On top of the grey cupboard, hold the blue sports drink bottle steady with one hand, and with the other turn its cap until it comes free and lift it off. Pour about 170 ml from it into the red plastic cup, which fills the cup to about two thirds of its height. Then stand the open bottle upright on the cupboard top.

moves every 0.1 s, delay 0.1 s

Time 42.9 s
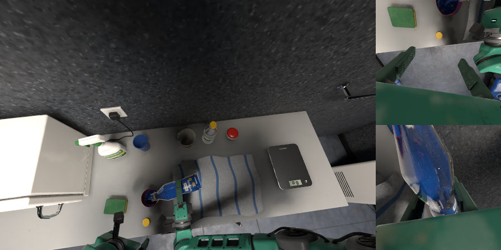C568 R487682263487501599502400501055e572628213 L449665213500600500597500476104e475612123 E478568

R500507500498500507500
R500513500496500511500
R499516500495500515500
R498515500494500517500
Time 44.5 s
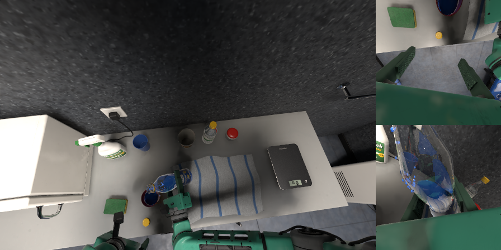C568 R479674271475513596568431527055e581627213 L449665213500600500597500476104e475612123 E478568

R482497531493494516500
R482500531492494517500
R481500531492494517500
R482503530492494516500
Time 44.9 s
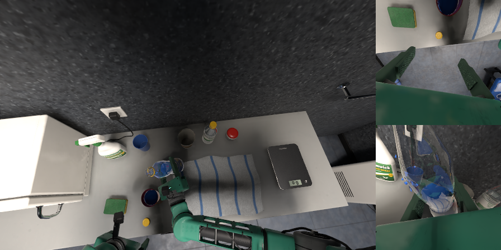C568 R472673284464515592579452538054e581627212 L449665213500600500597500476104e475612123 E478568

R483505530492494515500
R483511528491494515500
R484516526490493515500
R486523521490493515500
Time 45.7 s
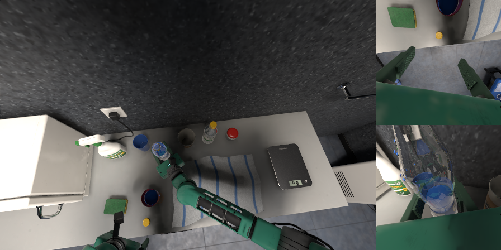C568 R461687301442517580581497559054e572632212 L449665213500600500597500476104e475612123 E478568

R499520501
R500509500
hold
hold
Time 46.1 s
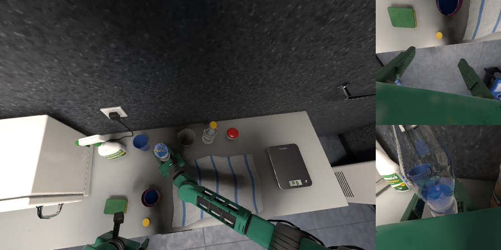C568 R460694302440517578580500561054e569633214 L449665213500600500597500476104e475612123 E478568

R500501500499500500530
hold
hold
hold
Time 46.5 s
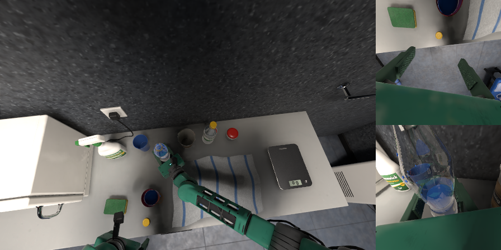C568 R460694302440518578580500561054e569633214 L449665213500600500597500476104e475612123 E478568

hold
hold
hold
hold
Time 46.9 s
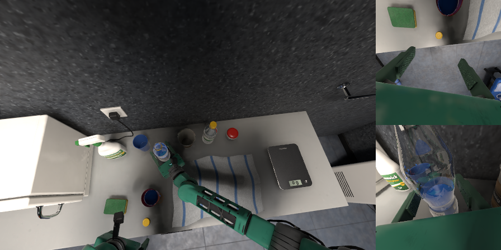C568 R460695301440518578580500561081e569633214 L449665213500600500597500476104e475612123 E478568

R501500498
R506499492
R513498484
R521495474
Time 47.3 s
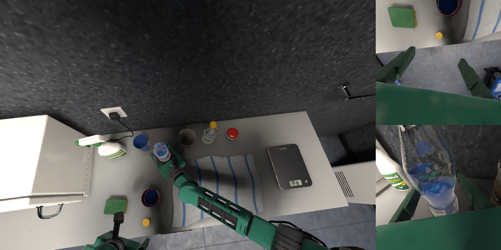C568 R462694299440517578580500561085e570633213 L449665213500600500597500476104e475612123 E478568

R525491467
R527483464
R526476466
R523471471
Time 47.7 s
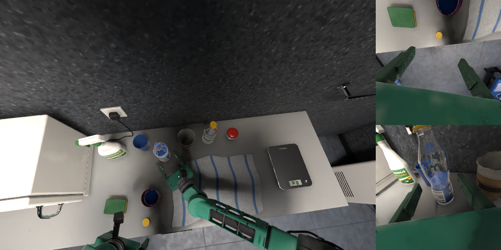C568 R472689286440518578580500561085e584631208 L449665213500600500597500476104e475612123 E478568

R518470476
R512475483
R508482489
R504491495
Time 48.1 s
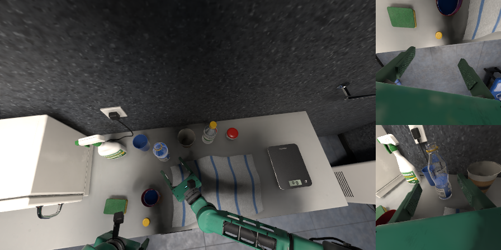C568 R479679277440518578580500561085e597626205 L449665213500600500597500476104e475612123 E478568

hold
hold
hold
hold
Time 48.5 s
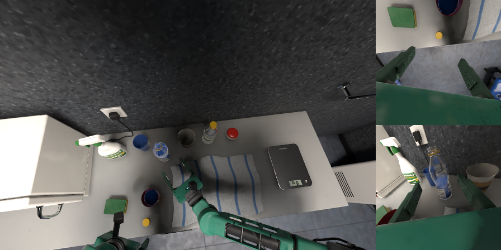C568 R479677277440518578580500561085e600625205 L449665213500600500597500476104e475612123 E478568

hold
hold
hold
hold
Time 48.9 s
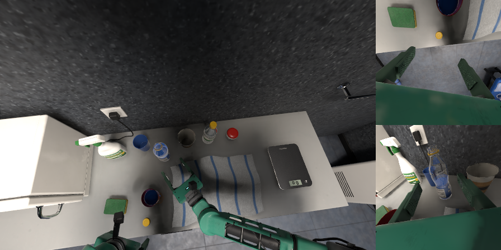C568 R479677277440518578580500561085e600625205 L449665213500600500597500476104e475612123 E478568

hold
hold
hold
hold
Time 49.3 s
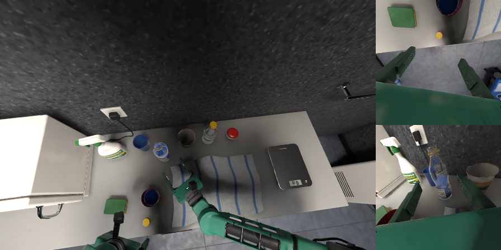C568 R479677277440518578580500561085e600625205 L449665213500600500597500476104e475612123 E478568

hold
hold
hold
hold
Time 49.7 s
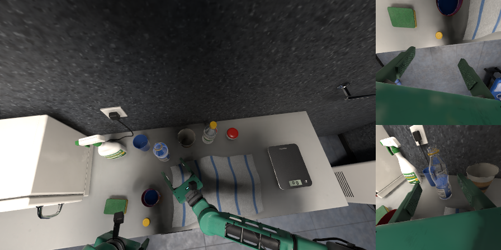C568 R479677277440518578580500561085e600625205 L449665213500600500597500476104e475612123 E478568

done
